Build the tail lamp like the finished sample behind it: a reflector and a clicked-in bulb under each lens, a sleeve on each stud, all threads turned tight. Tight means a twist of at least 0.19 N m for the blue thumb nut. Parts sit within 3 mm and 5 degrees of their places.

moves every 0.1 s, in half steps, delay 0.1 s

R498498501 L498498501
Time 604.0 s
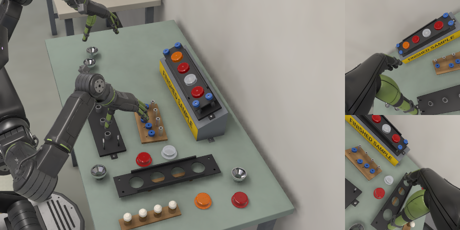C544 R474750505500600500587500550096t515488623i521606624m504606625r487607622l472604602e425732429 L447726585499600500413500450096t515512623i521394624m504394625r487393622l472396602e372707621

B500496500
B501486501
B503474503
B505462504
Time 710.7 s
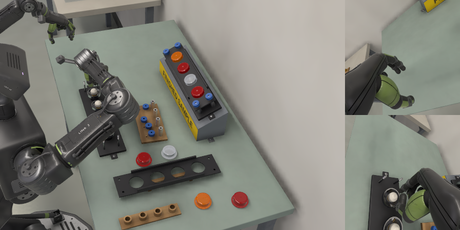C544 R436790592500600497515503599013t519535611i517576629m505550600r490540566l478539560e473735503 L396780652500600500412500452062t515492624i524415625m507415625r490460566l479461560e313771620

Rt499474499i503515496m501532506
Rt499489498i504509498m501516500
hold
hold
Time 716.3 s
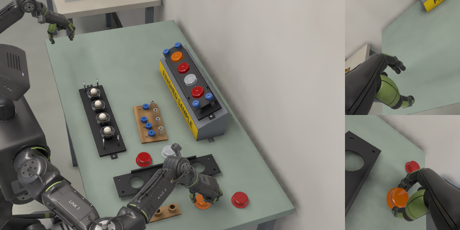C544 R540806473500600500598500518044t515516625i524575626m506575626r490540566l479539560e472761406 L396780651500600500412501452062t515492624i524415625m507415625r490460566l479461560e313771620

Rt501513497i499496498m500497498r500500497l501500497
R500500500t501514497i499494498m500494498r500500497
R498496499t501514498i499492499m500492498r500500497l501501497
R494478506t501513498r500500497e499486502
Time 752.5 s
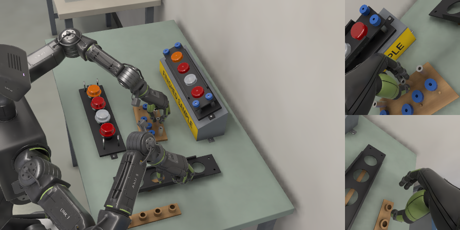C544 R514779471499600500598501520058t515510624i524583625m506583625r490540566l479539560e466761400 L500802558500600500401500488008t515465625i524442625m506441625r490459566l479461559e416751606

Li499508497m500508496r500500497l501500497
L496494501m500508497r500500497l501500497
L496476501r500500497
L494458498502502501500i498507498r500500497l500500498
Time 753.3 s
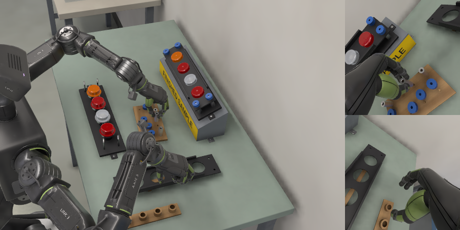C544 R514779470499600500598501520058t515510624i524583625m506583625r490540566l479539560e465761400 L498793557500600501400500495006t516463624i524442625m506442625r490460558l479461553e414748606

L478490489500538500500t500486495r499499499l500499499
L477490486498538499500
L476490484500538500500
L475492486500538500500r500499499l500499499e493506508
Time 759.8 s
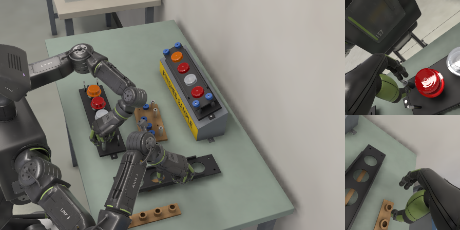C544 R514779471499600500598501520058t515510624i524583625m506583625r490540566l479539560e466761400 L453797526495600500594505534020t515471625i524436626m506436626r490458558l478459551e429753585

L525454512500480500500i500497500r500500504l501502504
L532480517501468498500r500503504l500500504
L538494519501464498500r500502504
L538500519501464498500l500500502e496496507
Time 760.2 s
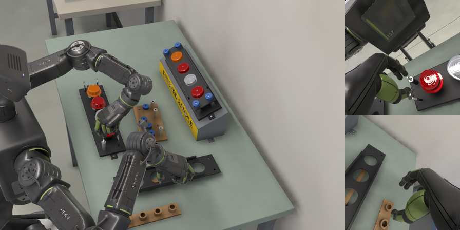C544 R514779470499600500598501520058t515510624i524583625m506583625r490540566l479539560e466761400 L459788528496600499588504547024t514473624i524433626m506433626r490459563l479461557e429749585

L536502518502464501500l500500501
L537500516503464499500
L537500516501464498500
L536500518501464498500
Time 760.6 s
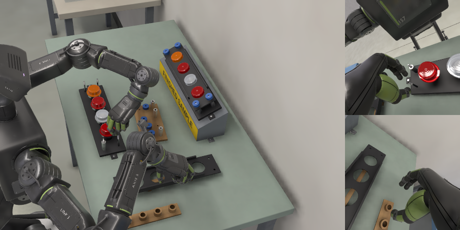C544 R514779471499600500598501520058t515510624i524583625m506583625r490540566l479539560e466761400 L468788532496600499572503569024t514473624i524433626m506433626r490460566l478461559e428749587

L536502518501464498500
L537502516501464498500e497496503
L537500516501464498500
L536498518501464498500
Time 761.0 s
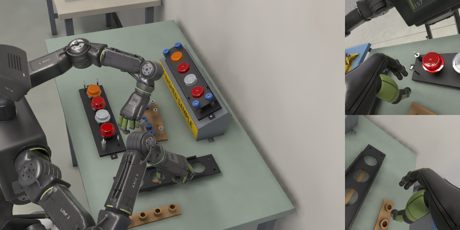C544 R514779471499600500598501520058t515510624i524583625m506583625r490540566l479539560e466761400 L476789536497600499551503586024t514473624i524433626m506433626r490460566l478461559e427749588

L538500519501464498500
L538500519501464498500e501512504
L537500516501462498500
L537500516501462498500
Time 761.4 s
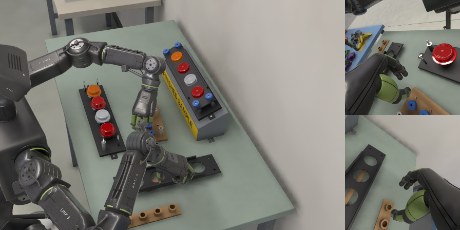C544 R514779471499600500598501520058t515510624i524583625m506583625r490540566l479539560e466761400 L485789539498600499525502597024t514473624i524433626m506433626r490460566l478461559e427750589

L536500518503464499500
L536500518501464498500
L537500516501464498500
L537500516501464498500
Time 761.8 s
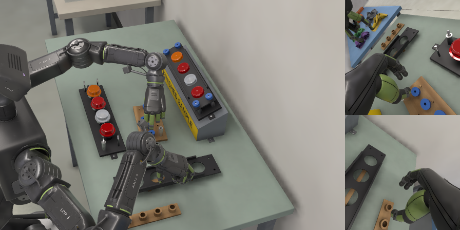C544 R514779471499600500598501520058t515510624i524583625m506583625r490540566l479539560e466761400 L494790543499600499497501600024t514473624i524433626m506433626r490460566l478461559e427751590

L533500515501468498500
L525500512501474498500
L516498507500482500500
L509498505500490500500
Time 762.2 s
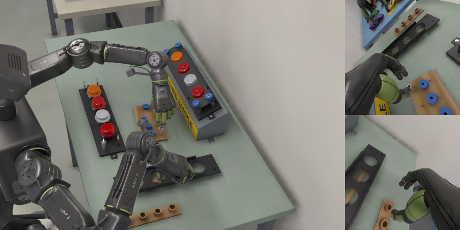C544 R514779471499600500598501520058t515510624i524583625m506583625r490540566l479539560e466761400 L502790546500600500474500596024t514473624i524433626m506433626r490460566l478461559e427751590

hold
L497498501501498498500
hold
hold
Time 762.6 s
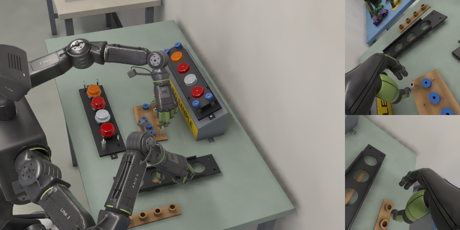C544 R514779471499600500598501520058t515510624i524583625m506583625r490540566l479539560e466761400 L503790546500600500469500595024t514473624i524433626m506433626r490460566l478461559e427751590

L497512501e503500497
L498526499
L498534499
L497538501
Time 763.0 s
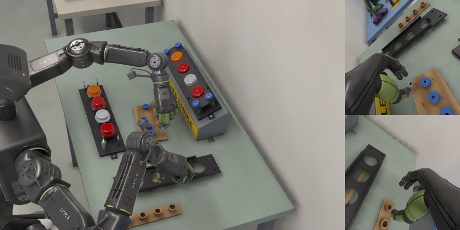C544 R514779471499600500598501520058t515510624i524583625m506583625r490540566l479539560e466761400 L503793546500600500469500595024t514473624i524433626m506433626r490460566l478461559e427751590

L497532501500500500500
L496522499t501495500i500506500m500506500
L496510499
L497504501t500495500i500506500m500506500
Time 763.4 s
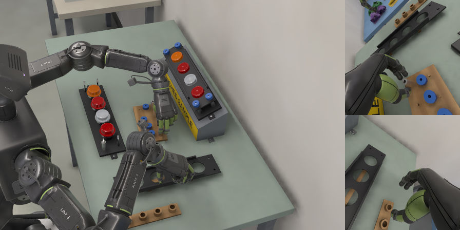C544 R514779471499600500598501520058t515510624i524583625m506583625r490540566l479539560e466761400 L503800546500600500469500595022t515472624i524435626m506435626r490460566l478461559e427755591

Lt500495500i500506500m500506500
Lt500496500i500506500m500506500
Lt500500499i500507500m500506500
Lt501495499i499503499m500502499
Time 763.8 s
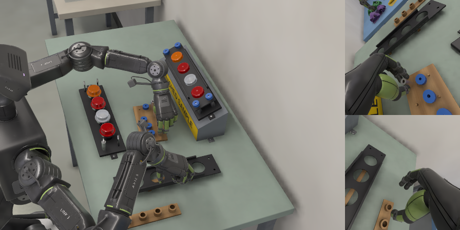C544 R514779471499600500598501520058t515510624i524583625m506583625r490540566l479539560e466761400 L504801546500600500469500595010t515467625i524442626m506442626r490460566l478461559e427756591

Lt501489496i499504497m500503497r500499498l501500498
Lt502483495i498505497m500504497r500500497
Li498507497m500505497r500500497l501499497
Lm500506497r500500497
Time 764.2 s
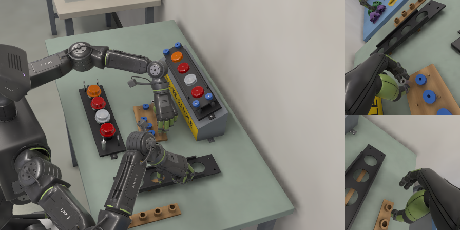C544 R514779471499600500598501520058t515510624i524583625m506583625r490540566l479539560e466761400 L504801546500600500469500595007t515465624i524443625m506443625r490460564l479461558e427756591

L496494499t502487496m499507497r500500497l500500498
L494476498r500500497l500500498
L489458496500502500500
L466448487500512500500m500506497r500499497l500499498e487468506
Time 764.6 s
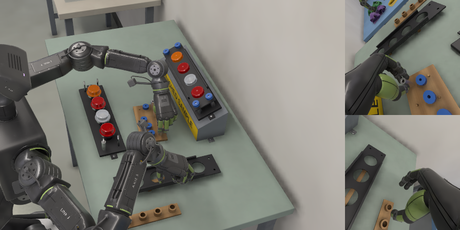C544 R514779471499600500598501520058t515510624i524583625m506583625r490540566l479539560e466761400 L503798546500600500469500595006t515464624i524442626m506444625r490460560l479460554e427754591

L440448476500524500500e482466517
L421458470500532500500i499508497r500499498l500499498e477474526
L414470466500536500500e477482526
L413476463500538500500r499499499l500499498e481486521
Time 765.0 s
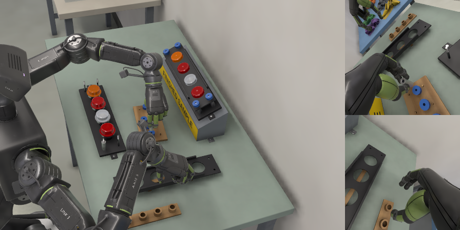C544 R514779470499600500598501520058t515510624i524583625m506583625r490540566l479539560e466761400 L492790542500600500484500599006t515464624i524443625m506444625r490459558l478459552e423748595

L413476463500538500500e484488516
L417476465500536500500e487492513
L423478466499532502500r500499499e491492508
L440482476499524502500e495492503
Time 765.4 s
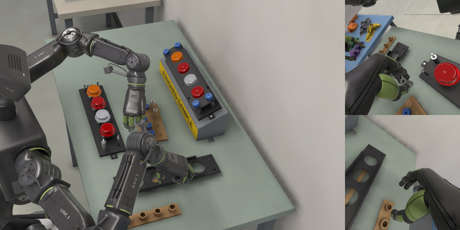C544 R514779471499600500598501520058t515510624i524583625m506583625r490540566l479539560e466761400 L474785534501600501512499599006t515464624i525443625m506444625r490458557l478458551e419746600

L461488485500518500500e498494499
L479494493
hold
hold
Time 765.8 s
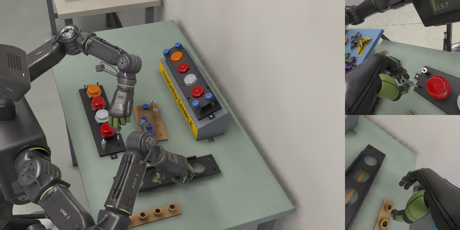C544 R514779471499600500598501520058t515510624i524583625m506583625r490540566l479539560e466761400 L465783530501600501525499597006t515464624i525443625m506444625r490457556l478458550e418744601

L499498502497500501500
hold
L498498499500500500500
L496500499
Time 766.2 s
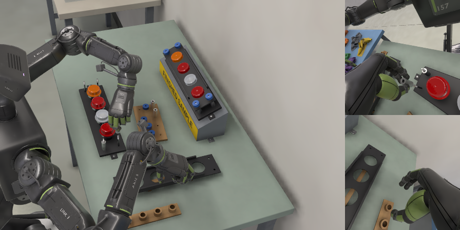C544 R514779471499600500598501520058t515510624i524583625m506583625r490540566l479539560e466761400 L465783530500600500525500597006t515464624i525443625m506444625r490457556l478458550e418745601

L497512501
L497526501
L497534501499500502500
L497536501
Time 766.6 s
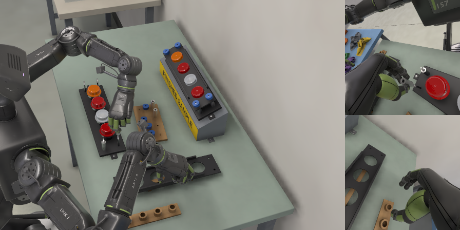C544 R514779470499600500598501520058t515510624i524583625m506583625r490540566l479539560e466761400 L465786530500600500525500597006t515464624i525443625m506444625r490457556l478458550e418746601

L497534501e501514504
L496534501e498512506
L496534501e501516504
L497534501e501518504
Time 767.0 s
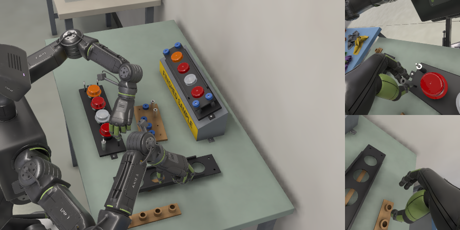C544 R514779471499600500598501520058t515510624i524583625m506583625r490540566l479539560e466761400 L465794530499600500525500597006t515465624i525443625m506444625r490457556l478458550e419750602

L497530501
L496526501
L496514501
hold
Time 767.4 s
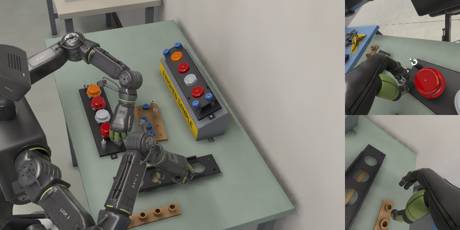C544 R514779471499600500598501520058t515510624i524583625m506583625r490540566l479539560e466761400 L465801530499600500525500597006t515465624i525443625m506444625r490457556l478458550e419754603

hold
Lt502490497i498506498m500504499
L498496499t501497499i499502499m500501499
L498494499t500501500i500499500m500499500
L497490501t500503500i500497500m500497500
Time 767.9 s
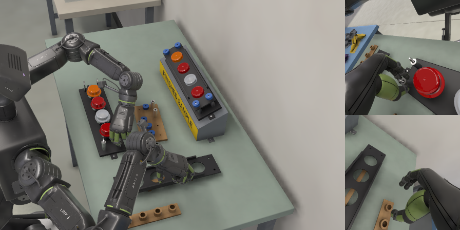C544 R514779471499600500598501520058t515510624i524583625m506583625r490540566l479539560e466761400 L465801530499600500525500597008t514466624i524443625m506443625r490457556l478458550e419754603

L497478501t500504500i500495500m500495500
L497464503t500501500i500498500m500497500r500501502l500501501
L503446511500496500500t500505500i500494500m500493500r500502503e492472499
L510436522500488500500t501504500i500495500r500502506l501502505e487464502
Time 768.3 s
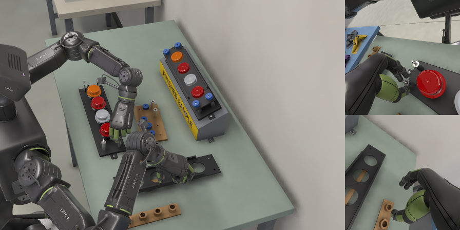C544 R514779471499600500598501520058t515510624i524583625m506583625r490540566l479539560e466761400 L465796531499600500525500597015t514469624i524439625m506439625r490458557l478459551e419752603

L517454537501478498500r500501504l501501503
L522482547500468500500l501501505
L525496552500462500500t500501500r500500502l500501504
L525500552500462500500l500501504
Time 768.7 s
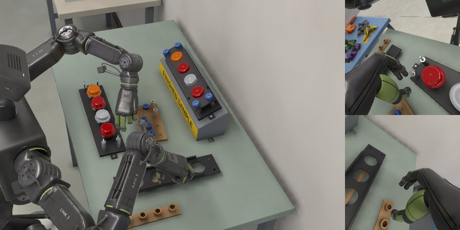C544 R514779471499600500598501520058t515510624i524583625m506583625r490540566l479539560e466761400 L471788540499600500502500600024t515473624i524434625m506434625r490460562l479461557e414747607

L524500550501464498500r500500502e474492523
L524502550501464498500i499500500r500500502e475488519
L526502550501462498500r500500502
L525502552500462500500r500500502
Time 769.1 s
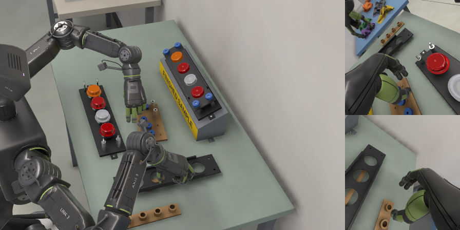C544 R514779471499600500598501520058t515510624i524583625m506583625r490540566l479539560e465761400 L476789550500600500478500598024t515473624i524434625m506434625r490460565l478461559e409746611

L525500552500462500500
L525500552500462500500
L524500550501464498500e482488509
L524500550501464498500e483486507
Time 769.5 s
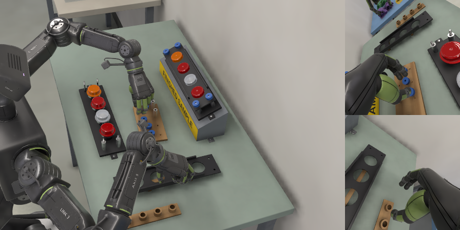C544 R514779471499600500598501520058t515510624i524583625m506583625r490540566l479539560e465761400 L482789561500600500451500587025t515473624i523434625m506434625r490460566l478461559e405745614

L524500550501464498500e485488506
L525500552500462500500
L525500552500462500500
L524500550500464500500
